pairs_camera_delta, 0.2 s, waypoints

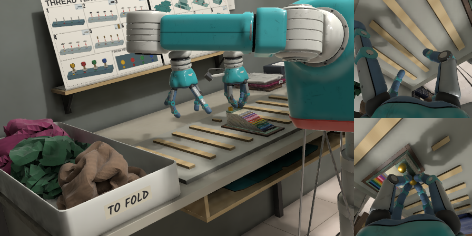R 203 -48 1436, 14 95 28, 63 -30 71, 10, tips 0 -12 122, 12 0 123, 0 12 123, -11 0 123. L 30 -22 1275, 13 95 28, 76 -28 58, 57, tips 0 35 124, 97 0 108, 0 -36 123, -95 0 110. Base. Camera 456, -13 -95 -27

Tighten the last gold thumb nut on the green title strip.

R: position x=+0 y=+0 z=+0 rotation rx=-0.6 ry=-2.0 rz=-0.2 grip=-10 thumb thumb_x=+0 thumb_y=+1 thumb_z=+0 index index_x=-1 index_y=+0 index_z=+0 middle middle_x=+0 middle_y=-1 middle_z=+0 ring ring_x=+1 ring_y=+0 ring_z=+0 | L: position x=+0 y=+0 z=+0 grip=+1 thumb thumb_x=+0 thumb_y=+1 thumb_z=-1 index index_x=+0 index_y=+0 index_z=+0 middle middle_x=+0 middle_y=-1 middle_z=+0 ring ring_x=-1 ring_y=+0 ring_z=-1 | base forward=+0 left=+0 turn_left=+0.0
